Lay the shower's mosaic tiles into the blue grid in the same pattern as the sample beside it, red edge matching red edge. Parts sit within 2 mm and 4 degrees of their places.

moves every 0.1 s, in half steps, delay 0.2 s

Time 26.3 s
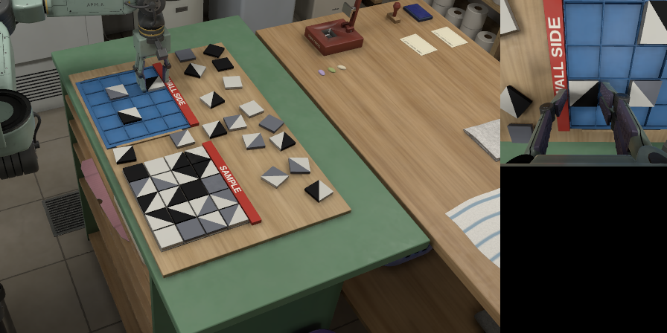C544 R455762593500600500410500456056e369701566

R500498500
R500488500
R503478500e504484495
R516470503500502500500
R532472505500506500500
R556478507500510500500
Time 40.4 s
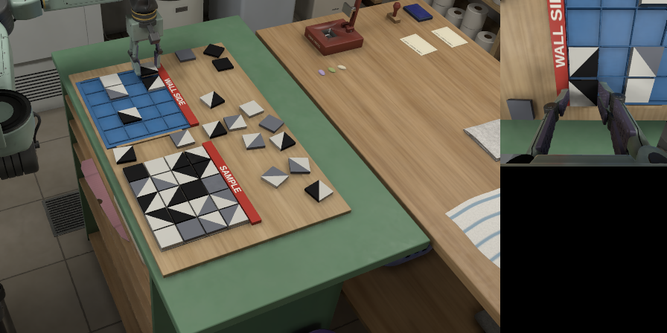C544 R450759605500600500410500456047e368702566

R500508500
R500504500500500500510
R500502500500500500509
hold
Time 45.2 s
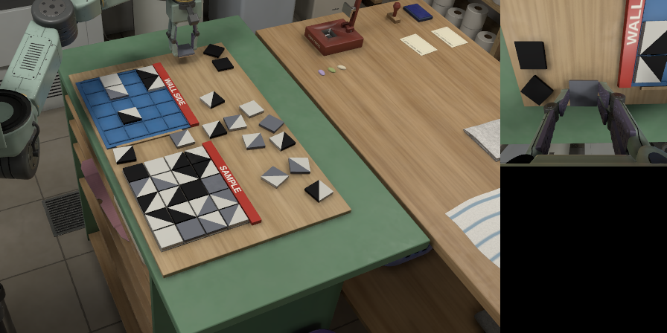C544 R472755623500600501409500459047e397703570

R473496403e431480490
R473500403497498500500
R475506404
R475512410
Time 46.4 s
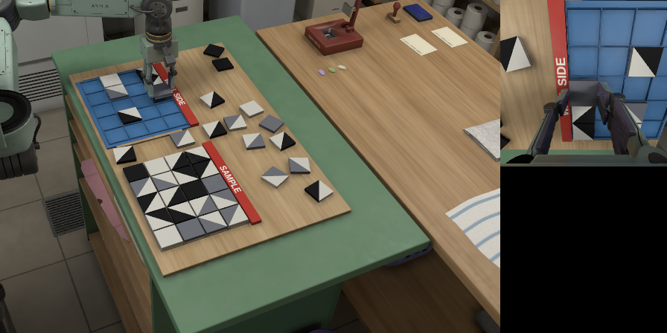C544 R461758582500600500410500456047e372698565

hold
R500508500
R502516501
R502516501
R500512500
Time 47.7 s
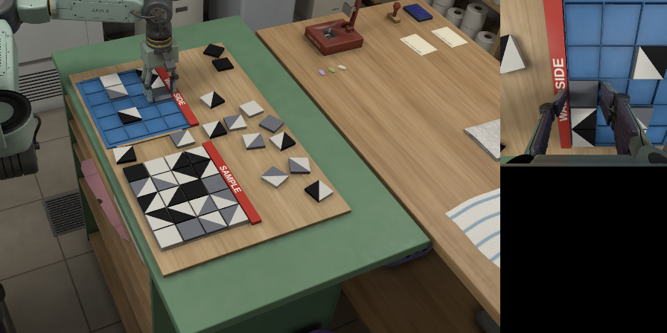C544 R461762582500600500410500457056e372700566

R500488500
R503478500
R515472494500496500500
R532472490500494500500
R555478483500490500500e550504512
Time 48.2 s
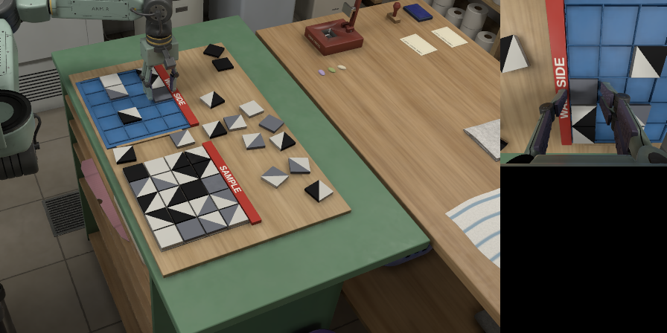C544 R461759582500600500410500456056e373698566

R575486478500486500500e569514517
R590494472500482500500
R601494469500480500500
R602498467500480500500
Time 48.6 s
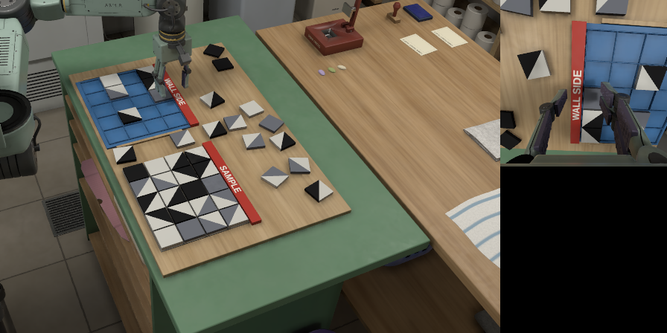C544 R474754578500600500414500449056e387699568

R603500468501480498500
R602500470501480498500e597496486
R601500469501480498500e596496480
R601502469501480498500e597502476
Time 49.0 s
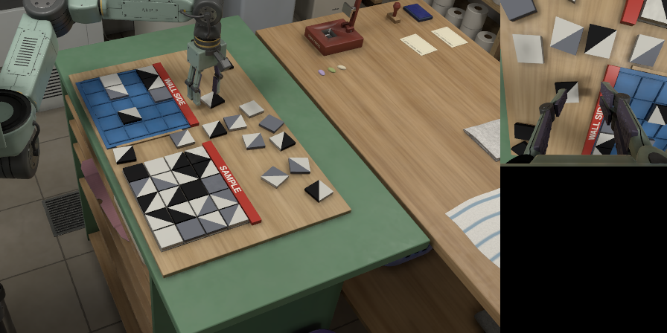C544 R496754571499600500423499436056e409699567

R601506471501480498500e596508470
R598512472500480497500e595512466
R594516471500480497500
R575518478501484498500
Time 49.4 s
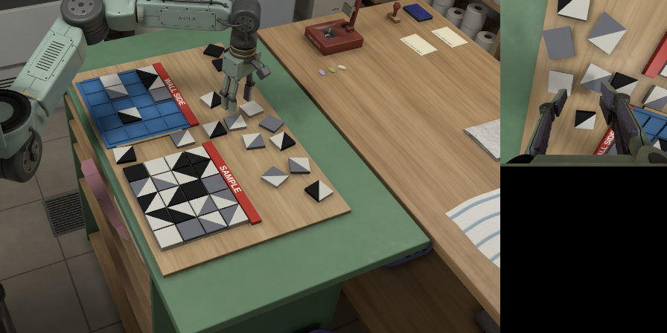C544 R517755565499600500433499425056e430700561

R560516484501488498500
R538512492
R519508495501496498500
R507506498
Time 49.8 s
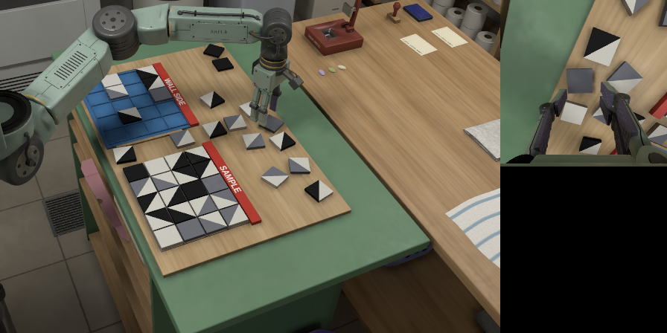C544 R532758560500600500442499419056e443704555

R503502500
hold
hold
hold
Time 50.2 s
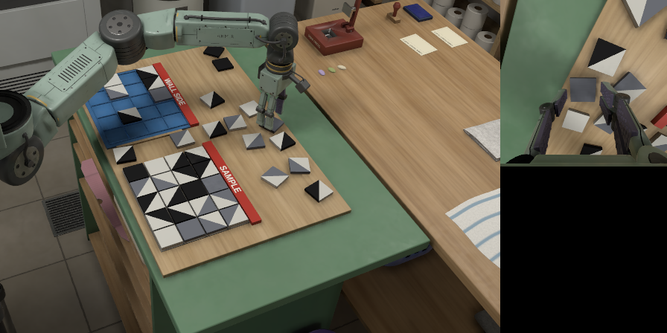C544 R534759560500600500443500418056e444704554

R502510501
R502520501
R502522501
R502514501
R500506500
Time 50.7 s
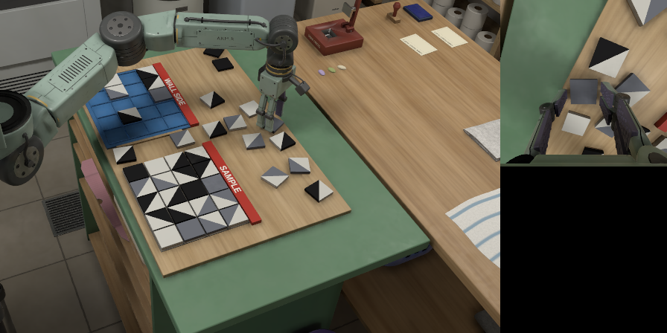C544 R534762560500600500443500418056e444706555

hold
hold
R500500500500502500488
hold
hold
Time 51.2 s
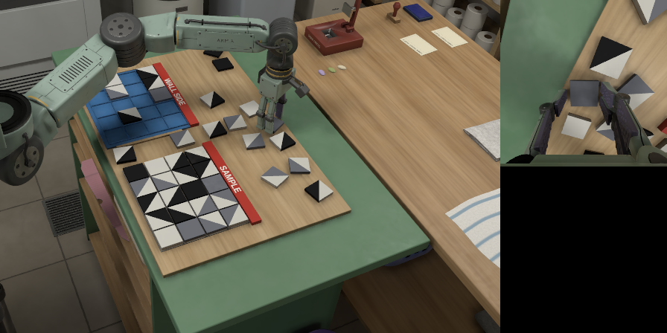C544 R534763560500600500443500418056e444706555

hold
R500500500500500500494
hold
hold
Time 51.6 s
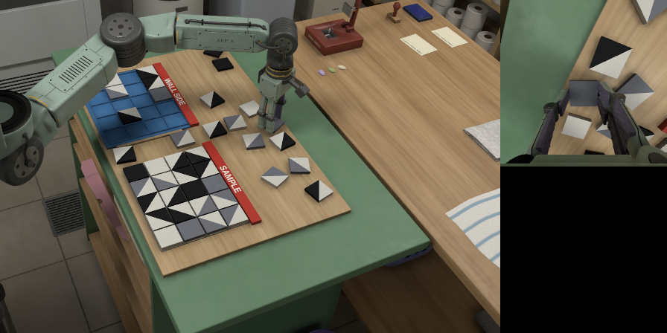C544 R534763560500600500442500419047e444706555

hold
R500498500
R500486500
R497474500
R484466497500502500500e485474503
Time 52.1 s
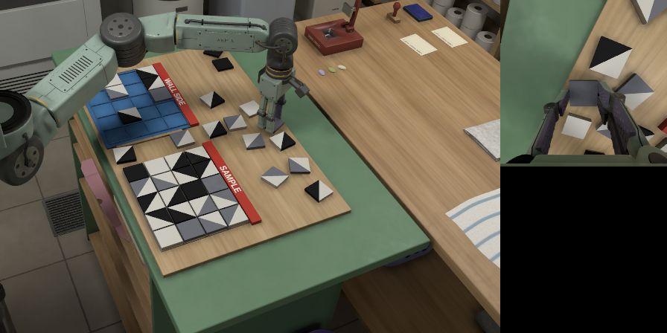C544 R534763560500600500442500419047e444706555

R468466495500504500500
R445472491500508500500
R426482489499512502500
R409490488499516502500e411478536
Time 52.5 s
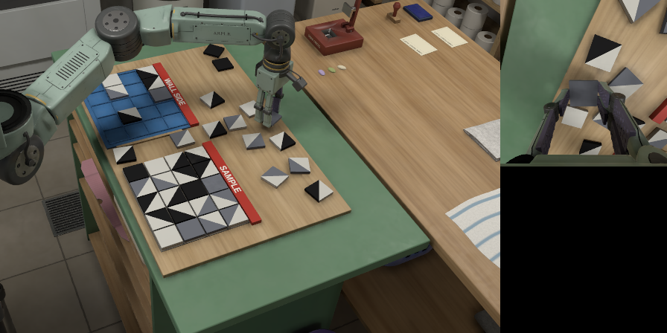C544 R530756559500600501440501420047e437701557

R398494486499518502500e401478533
R393496485499518502500e399484529
R396498485499518502500e401490523
R396500485499518502500e401490517
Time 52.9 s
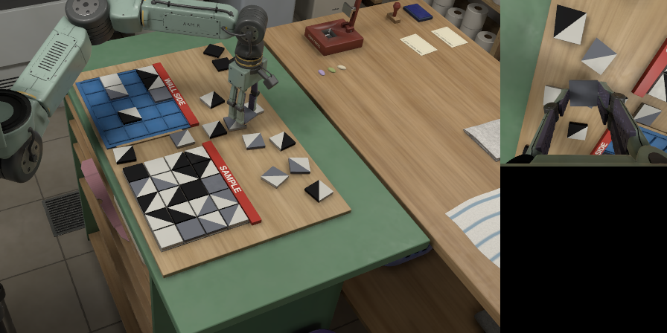C544 R510754557501600501431501427047e417697564

R395500484499518502500e402494513
R396500485497518503500e403500508
R393500485497518503500e401502502
R393500485499518502500e397504496
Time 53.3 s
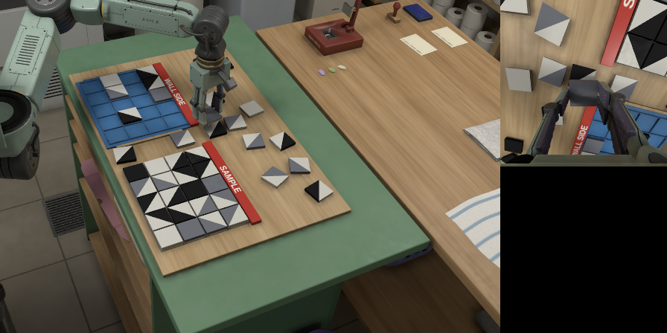C544 R488754553501600501422501437047e396695567

R395500484499518502500e398506492
R400506486499516502500e405512487
R408514487499516502500e409518485
R419516488499514502500
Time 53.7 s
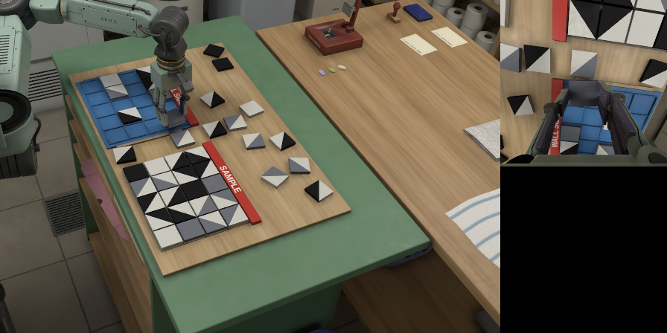C544 R466754550501600500415501448047e374696565

R439514492499510502500
R461514494499506502500
R480510496
R490504500
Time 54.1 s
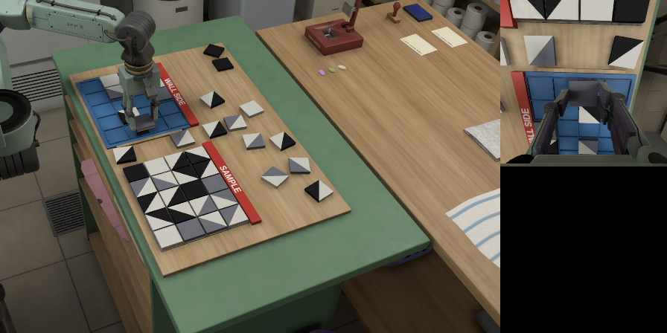C544 R451757548501600500411501455047e361700563

hold
hold
hold
hold
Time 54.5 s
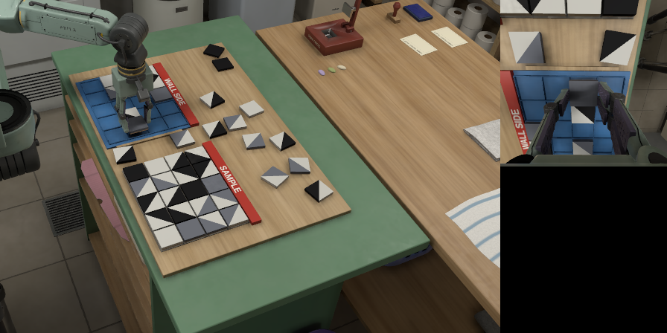C544 R449758548500600500410500456047e360701562

R500508500500502500500
R500516500
R500518500
R500512500
R500506500
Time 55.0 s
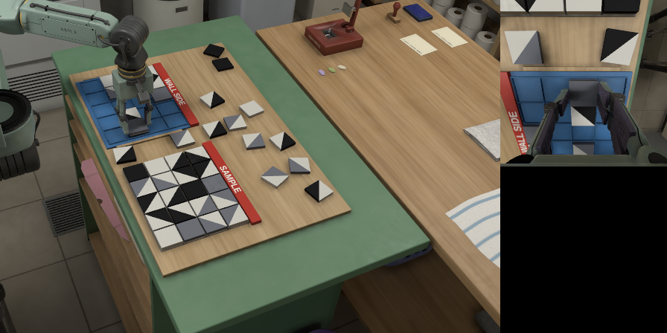C544 R449761548500600500410500457047e360702563

R500504500500500500510
R500502500500500500509
hold
hold
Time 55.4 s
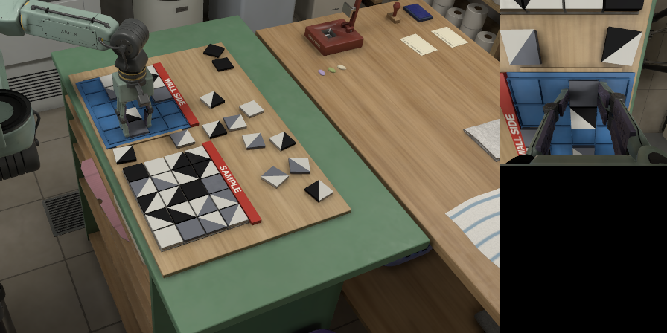C544 R449762548500600500410500457051e360703563

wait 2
R500498500
R500488500
R500478497
R497472482500502500500
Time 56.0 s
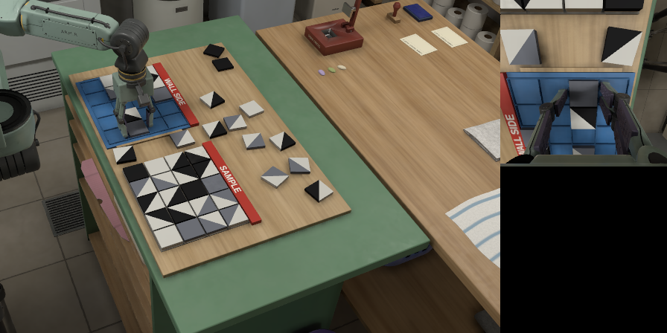C544 R449761548500600500410500457056e360702563

R493474464500506500500
R488486439500510500500e502484494
R485502421500514500500e507484495
R483512419500514500500
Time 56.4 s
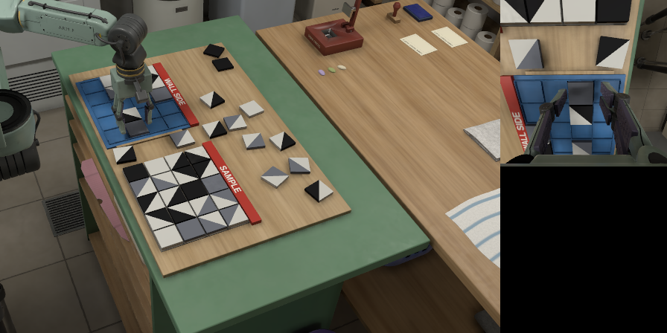C544 R448756542500600500409500459056e360699562

R488516433499510502500
R491514454499508502500
R495508475
R499504489
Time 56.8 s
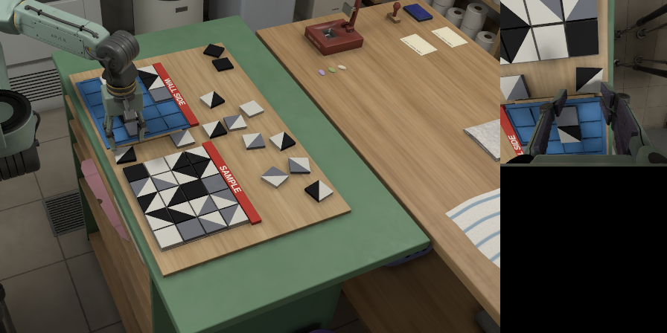C544 R445758527500600501406500467056e362698562

hold
hold
hold
hold
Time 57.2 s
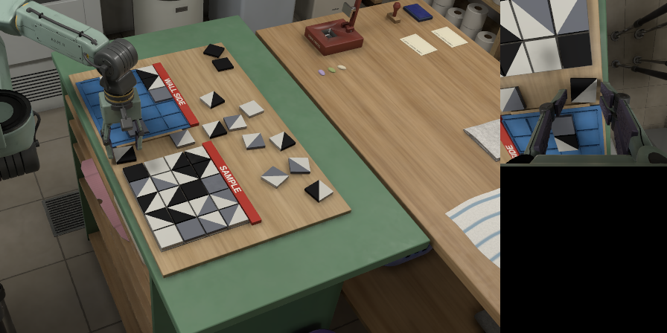C544 R445759525500600500405500468056e363698562

R499510502
R499520502
R500520500
R500514500
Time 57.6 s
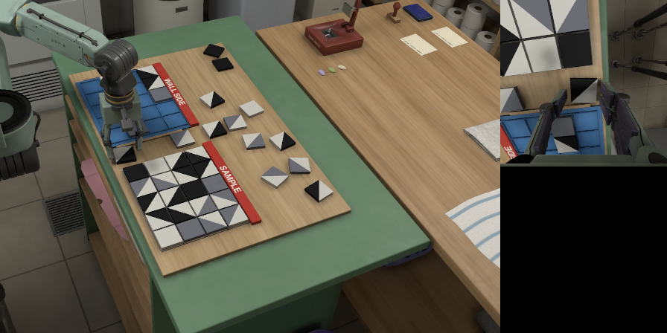C544 R445761525500600500405500468056e363699563

hold
R500502500
R500500500498500499488
hold
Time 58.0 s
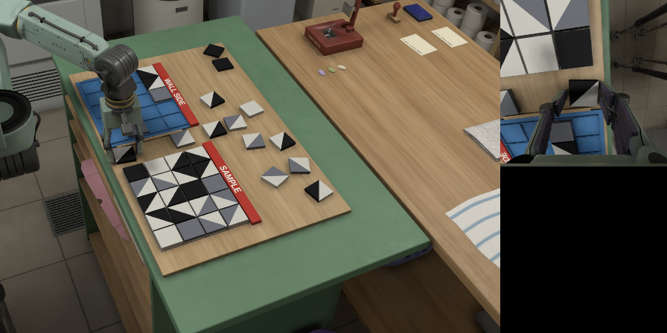C544 R445763525500600500405500468056e363699563

hold
hold
R500500500502500501494
hold
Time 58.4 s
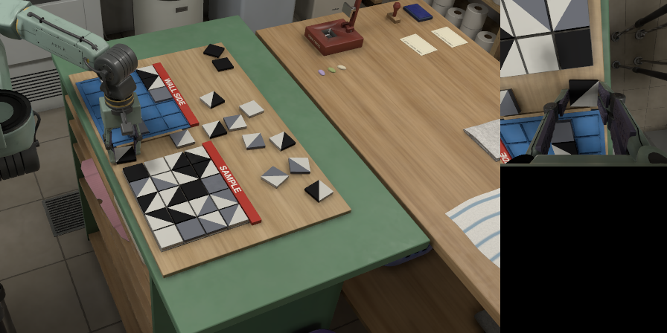C544 R445763525500600500405500468047e362700563

R502498501
R502488501
R500474503
R497466513
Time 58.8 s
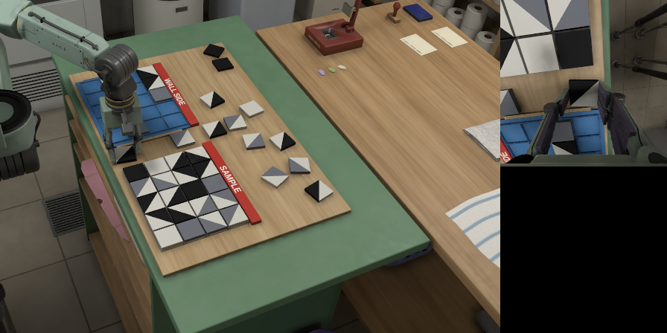C544 R445762525500600500405500468047e363699563

R494466526500498500500
R492474548498496499500
R490482566500494500500
R488490581500494500500e465512487
